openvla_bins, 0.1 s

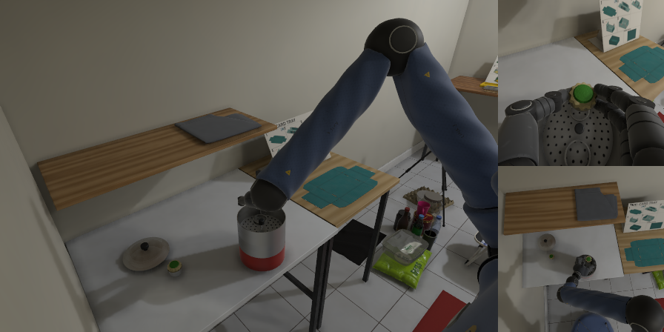R 38 124 1054, -2 17 98, 100 -7 3, 41, tips 0 -32 176, 15 31 177, -15 33 178. Base. Camera 851, -3 -87 -49

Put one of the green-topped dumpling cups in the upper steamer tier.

128 131 129 128 129 128 45 128 128 128 128 128 128 128 128 128 128 128 128
